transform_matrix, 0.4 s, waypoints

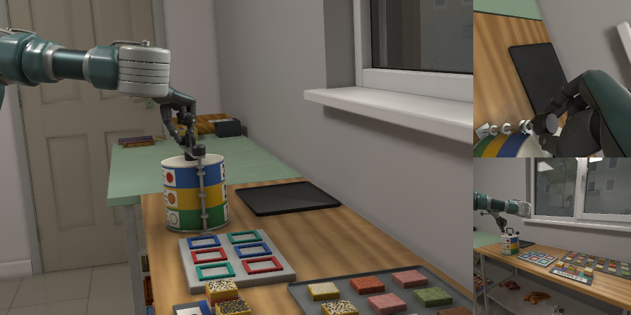R 468 -274 1048, -1 -25 -97, 99 -11 2, 12, tips 12 28 124, 19 65 125, 7 45 62, -11 43 56, -22 41 51. Base. Camera -594 -1382 1272, 74 65 -18, 65 -76 -7
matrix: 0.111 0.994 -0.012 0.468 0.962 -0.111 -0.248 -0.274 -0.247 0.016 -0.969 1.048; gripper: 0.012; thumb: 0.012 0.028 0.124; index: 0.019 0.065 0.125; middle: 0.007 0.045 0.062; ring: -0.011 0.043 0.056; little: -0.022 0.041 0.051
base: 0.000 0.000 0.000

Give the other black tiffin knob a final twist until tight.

matrix: 0.201 0.978 -0.049 0.467 0.947 -0.206 -0.248 -0.276 -0.253 0.004 -0.968 1.045; gripper: 0.000; thumb: 0.025 0.059 0.112; index: 0.020 0.036 0.113; little: -0.021 0.041 0.051
